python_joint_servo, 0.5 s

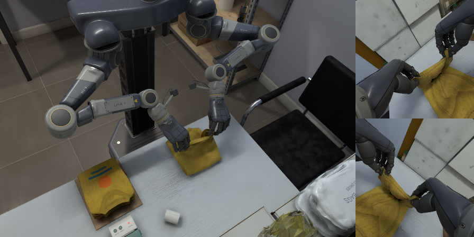R joints 48 80 -108 128 19 -64 88, 433 -67 126, 22 18 -96, 94 22 25, 0, tips 15 43 123, 20 57 126, 5 54 125, -13 49 122, -27 52 109. L joints 51 81 -108 127 21 -57 83, 438 70 126, 21 -19 -96, -92 28 -26, 0, tips 17 -46 122, 27 -55 126, 5 -54 125, -13 -49 121, -28 -51 109. Torso joints 505. Base. Camera 875 -441 1070, -48 36 -80, 52 85 7
right.servo_j([0.834, 1.392, -1.888, 2.230, 0.334, -1.108, 1.528])
right.gripper.move(0.000)
right.move_thumb(0.015, 0.043, 0.123)
right.move_index(0.020, 0.057, 0.126)
right.move_middle(0.005, 0.054, 0.125)
right.move_ring(-0.013, 0.049, 0.122)
right.move_little(-0.027, 0.052, 0.109)
left.servo_j([0.886, 1.409, -1.886, 2.208, 0.372, -0.991, 1.443])
left.gripper.move(0.000)
left.move_thumb(0.017, -0.046, 0.122)
left.move_index(0.027, -0.055, 0.126)
left.move_middle(0.005, -0.054, 0.125)
left.move_ring(-0.013, -0.049, 0.121)
left.move_little(-0.028, -0.051, 0.109)
torso.move(0.505)
base.move(0.000, 0.000, 0.000)

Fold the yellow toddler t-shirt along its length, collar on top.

right.servo_j([0.802, 1.549, -1.735, 2.137, 0.676, -1.031, 1.390])
right.move_thumb(0.019, 0.071, 0.108)
right.move_index(0.020, 0.036, 0.117)
right.move_middle(0.005, 0.047, 0.121)
left.servo_j([0.840, 1.591, -1.754, 2.116, 0.727, -0.919, 1.323])
left.move_thumb(0.019, -0.071, 0.108)
left.move_index(0.020, -0.038, 0.117)
left.move_middle(0.005, -0.046, 0.121)
left.move_ring(-0.013, -0.049, 0.122)
torso.move(0.503)
